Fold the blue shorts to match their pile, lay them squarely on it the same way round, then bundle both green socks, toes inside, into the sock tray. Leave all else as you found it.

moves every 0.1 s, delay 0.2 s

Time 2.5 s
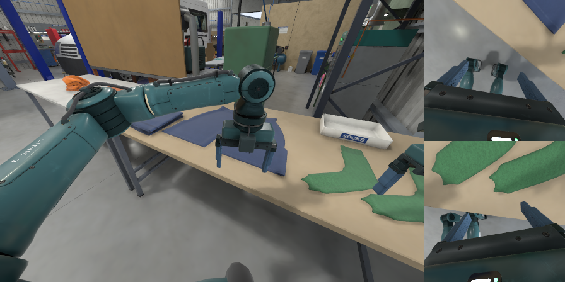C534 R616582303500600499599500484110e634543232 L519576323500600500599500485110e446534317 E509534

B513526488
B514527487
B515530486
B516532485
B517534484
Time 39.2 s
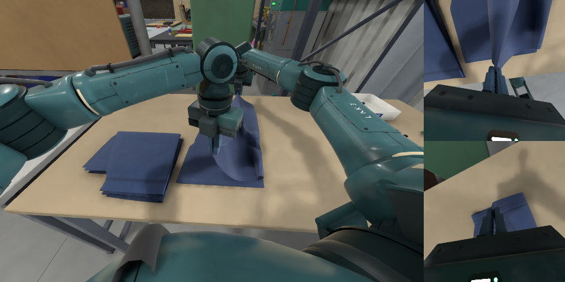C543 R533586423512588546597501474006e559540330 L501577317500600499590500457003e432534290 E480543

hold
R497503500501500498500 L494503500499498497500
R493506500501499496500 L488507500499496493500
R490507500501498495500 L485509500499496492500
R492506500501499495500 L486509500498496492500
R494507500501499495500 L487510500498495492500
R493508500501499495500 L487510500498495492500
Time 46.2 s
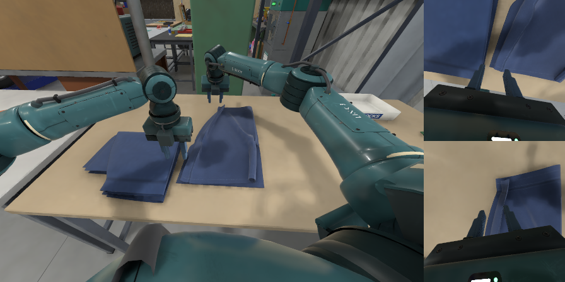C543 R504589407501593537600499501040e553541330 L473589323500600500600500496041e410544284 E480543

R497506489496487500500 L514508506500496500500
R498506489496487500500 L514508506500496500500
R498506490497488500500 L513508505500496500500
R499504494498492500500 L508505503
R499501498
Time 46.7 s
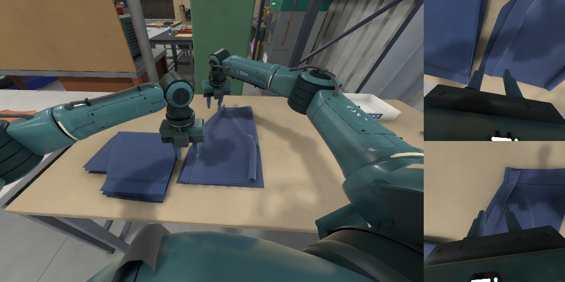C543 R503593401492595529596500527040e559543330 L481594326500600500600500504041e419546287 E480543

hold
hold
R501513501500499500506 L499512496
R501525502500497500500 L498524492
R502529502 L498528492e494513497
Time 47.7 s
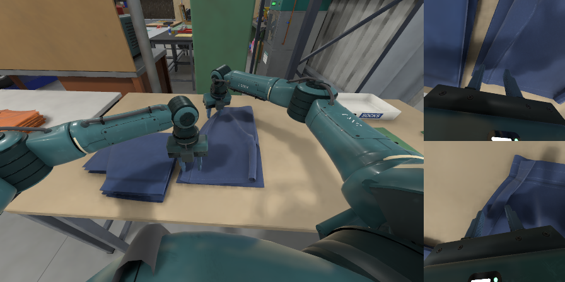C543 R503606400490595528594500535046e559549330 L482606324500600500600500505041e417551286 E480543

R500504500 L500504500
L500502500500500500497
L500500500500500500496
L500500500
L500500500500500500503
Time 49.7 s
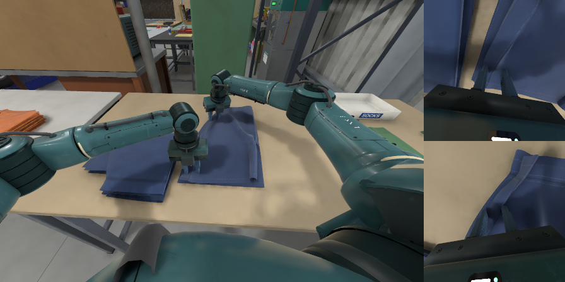C543 R503609400490595528594500535032e559550330 L482610324500600500600500505028e418553286 E480543

hold
R500500500500500500503
R500500500500500500493 L500501500500500500494
R500500500500500500490
hold
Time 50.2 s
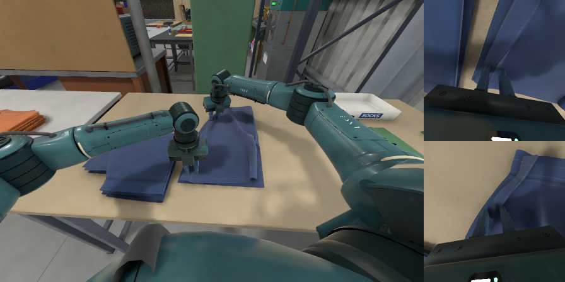C543 R503609400490595528594500535025e559550330 L482610324500600500600500505016e418553286 E480543

hold
R500501500500500500493 L500500500500500500493
R500501500500500500493 L500500500500500500493
R500500500499500500495 L500501500500500500495
hold
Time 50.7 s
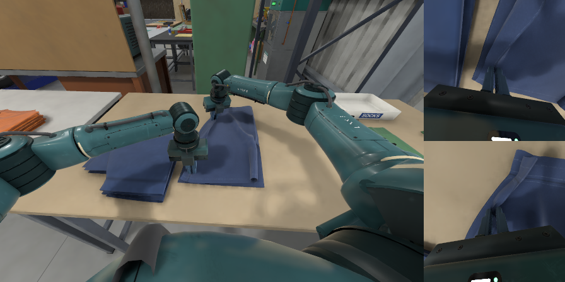C543 R503609400490595528594500535007e559550330 L482609324500600500600500505006e418553286 E480543

R500500501500500500500
hold
hold
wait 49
L500497501500500499500
L500494501499500499516
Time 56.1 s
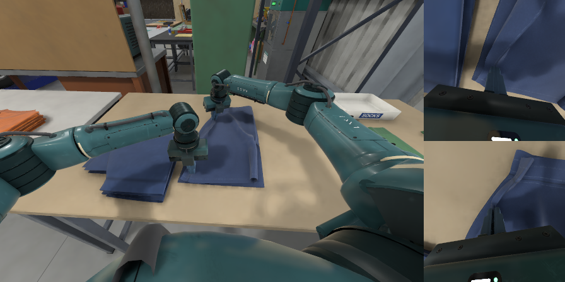C543 R503609400490596528594500535003e559550330 L482610324500600500600500505000e418553286 E480543

L500494502
L501496503500500500528
L502498503
L502499503500500500524
L501500503
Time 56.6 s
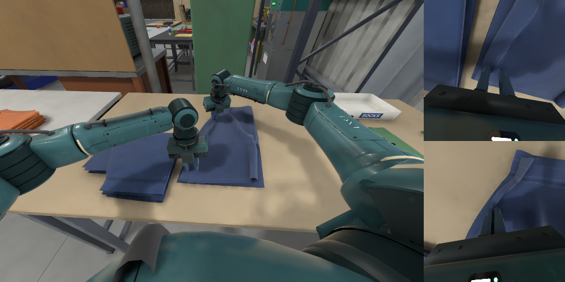C543 R503609400490596528594500535003e559550330 L482607325501600500600499505025e418552286 E480543

L501502503
L501505501
L501506500
L500506500
L500506500
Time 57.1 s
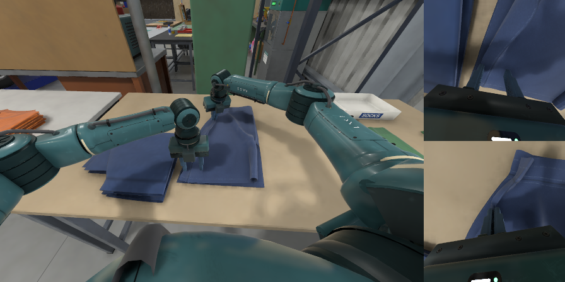C543 R503609400490596528594500535003e559550330 L483609326501600500600500505044e419553287 E480543

hold
hold
hold
L500502500500500500490
L500502500500500500490
L500502500500500500494
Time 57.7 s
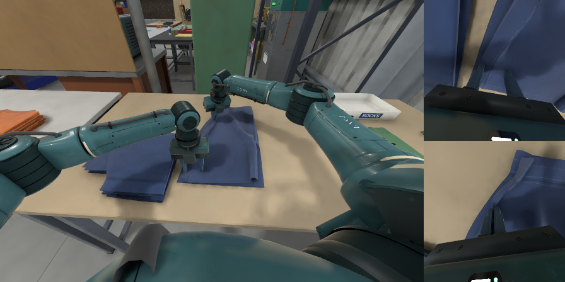C543 R503609400490596528594500535003e559550330 L483610326501600500600499505044e419554287 E480543

L500502500500500500503
L500502500500500500494
hold
hold
hold
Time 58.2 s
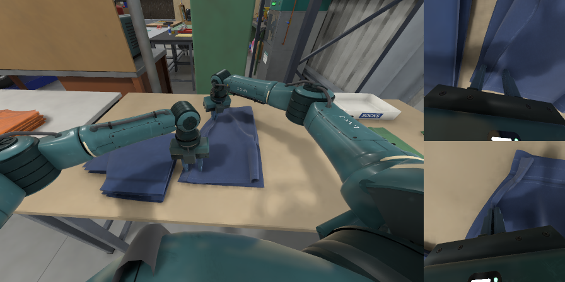C543 R503609400490596528594500535003e559550330 L483610326501600500600499505032e419554287 E480543

L499502500500500500493
hold
hold
L500502499499500500494
hold
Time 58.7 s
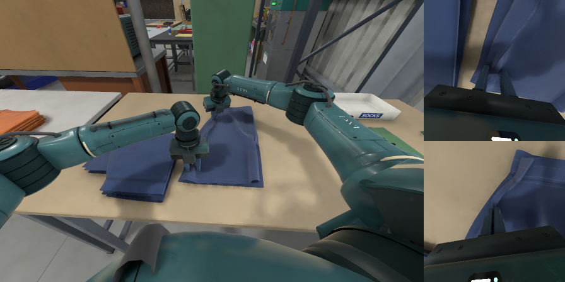C543 R503609400490596528594500535003e559550330 L483610326501600500600499505024e419554287 E480543

hold
L500502500500500500493
hold
hold
L499502499500500500493
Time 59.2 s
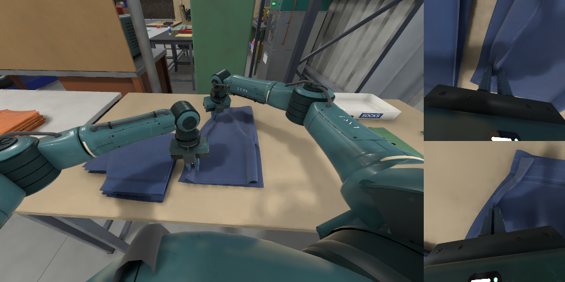C543 R503609400490596528594500535003e559550330 L483610326501600500600499505014e419554287 E480543

L499502499500500500493
L499502500500500501495
L499502500499500501495
L499502500499500500495
L499502500500500500500
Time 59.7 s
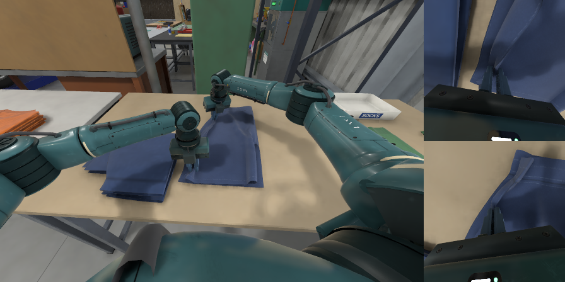C543 R503609400490596528594500535003e559550330 L483610326501600500600499505010e419554287 E480543

hold
hold
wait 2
R500496500 L499498499
R501493500 L498493499
R501491500 L498490500
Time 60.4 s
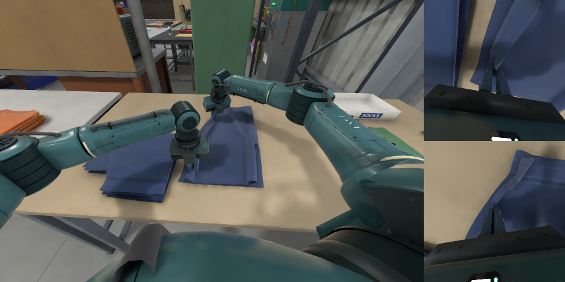C543 R503609400490596528594500535003e559550330 L483610326501600500600499505010e419554287 E480543

R501490500 L499489500
R500490500 L499489500
R501491499 L499489500500500501500
R501491499 L499489500
R501490500 L500489500
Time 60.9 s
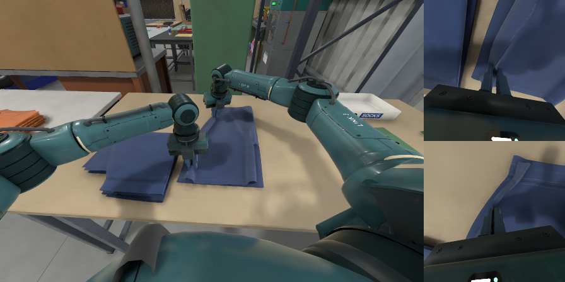C543 R504604400490596528594500534003e560548330 L482605326500600500600500505010e418551287 E480543

R500490500 L500489500
R500492500 L499490500
R500495500 L499494500
hold
R500500500 L500500500
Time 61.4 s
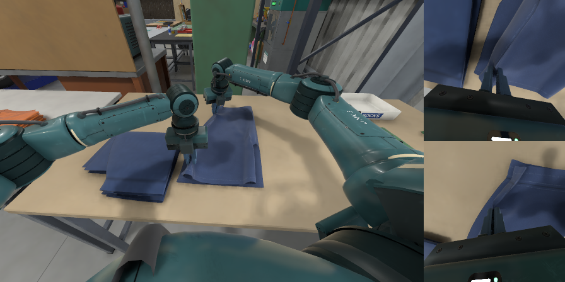C543 R504599400490596528594500534003e560546330 L482599326500600500600500505010e418549287 E480543

hold
L500501500
L500506500
L500512499e500502500
L500515499
L499515500500499500500
L499515500
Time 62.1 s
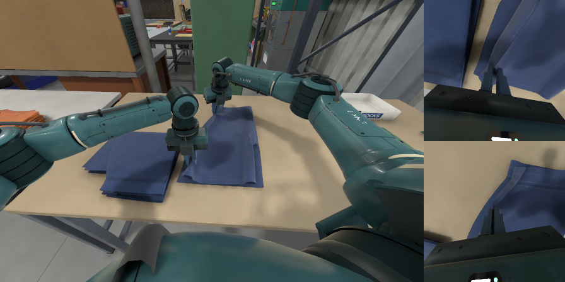C543 R504599400490596528594500534003e561546330 L482601326500600500600500505010e418549287 E480543

L499514500
L500509500
L500503500500500500510
L498500500500500500509
L496499500500500500518
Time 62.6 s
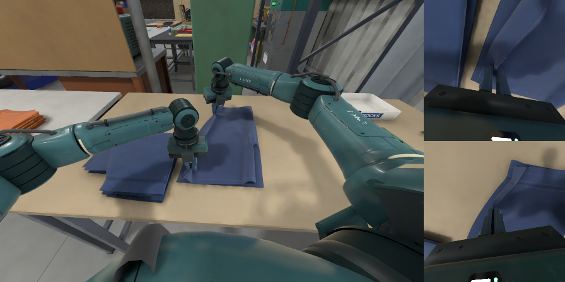C543 R504599400490596528594500534003e561546330 L482608326500600500600500506010e418552286 E480543

L494499500
L494498500500500500522
L493497500
L493496500500500500506
L494489500
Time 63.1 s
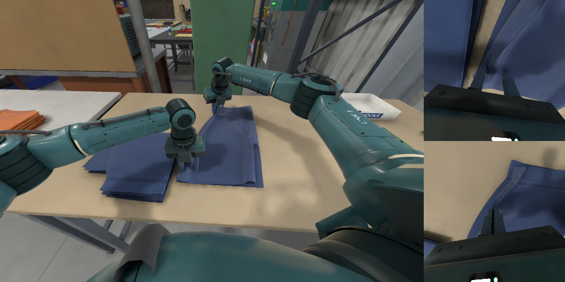C543 R504599400490596528594500534003e561546330 L480608326500600500600500506040e416552286 E480543

R500500500501500499500 L494482500
R498502500503501495500 L485479499500501500500
R497504500505502492500 L474481497500502500500
R495505500505503490500 L469481497500502500500
R496505500506503489500 L469482497500502500503
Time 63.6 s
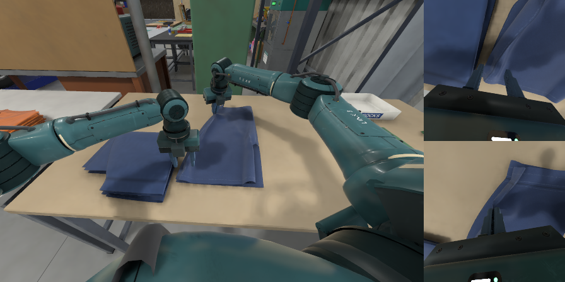C543 R504599400493595529594497534003e560545330 L475601325500600500600500506046e412549284 E480543

R497505500506503489500 L470482497500503500500e479488488
R497505499506503489500 L469481497
R497505500505503489500 L469481497499502501500
R498506500505503489500 L469482497499502501500
R498506500506503490500 L469482497500502500500
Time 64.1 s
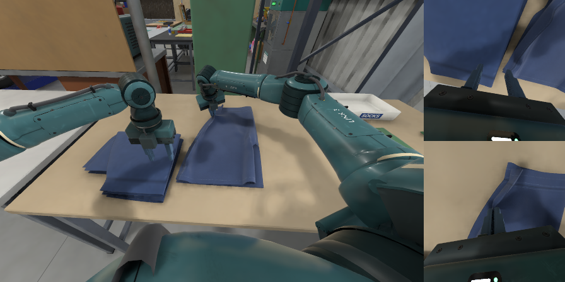C543 R502602400513591539593475527003e552545330 L459592324500600500600500501049e400544278 E480543

R498506499506503490500 L471483497500502500500
R498506499505503489500 L482489498
R498507500505503489500 L494496499
R498507500506502489500
R499506499505502490500
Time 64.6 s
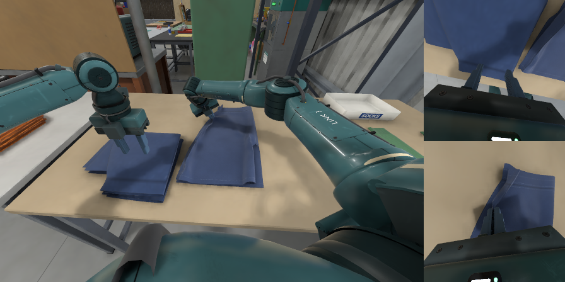C543 R501605400532582547587455519003e542546330 L444583322500600500600500498049e392541271 E480543

R500504499503502494500
hold
R500500500
hold
hold
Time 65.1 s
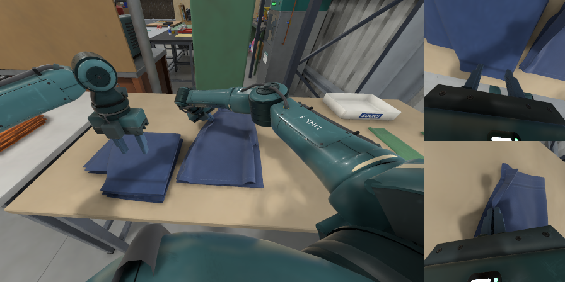C543 R500608400545574551581442513003e534549328 L444583322500600500600500498049e391541271 E480543

R498500501497500499500
R496501501494500498500
R494502501492499497500
R494502501492499497500
R494502502493500497500
R495501501493500497500
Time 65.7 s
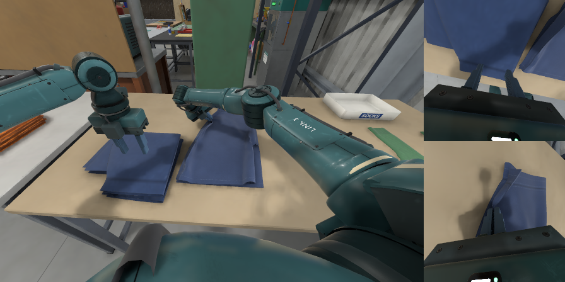C543 R499608400546576545579441517003e528550326 L444583322500600500600500498049e391541271 E480543

R497501499
R499500499499500500511
R500499501500500500500
R498499500500500500520e483505489
R497499500e483503490
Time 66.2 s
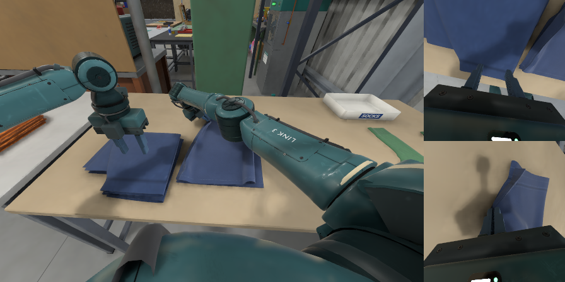C543 R497608401549578538577441523005e514553320 L444583322500600500600500498049e391541271 E480543

R499500499e488503492
Re494503496
R500501500
hold
hold
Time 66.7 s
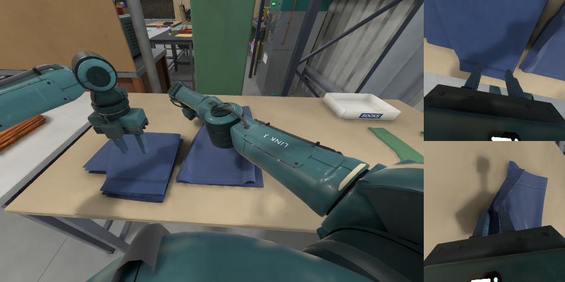C543 R496607401549578538577440523024e508555316 L444583322500600500600500498049e391541271 E480543

R498501502500499503500e522494516
R499501501499499506500e542487528
R499500501500499508500
R502501499499499507500
R499499500499498510500
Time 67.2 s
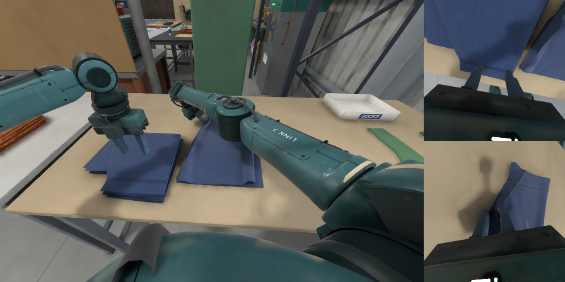C543 R495608401545580539579444524025e516552321 L444583322500600500600500498049e391541271 E480543

R500500501499498512500
R499500500499498514500
R499500500499498514500
R499500501498498514500
R499501501498498514500
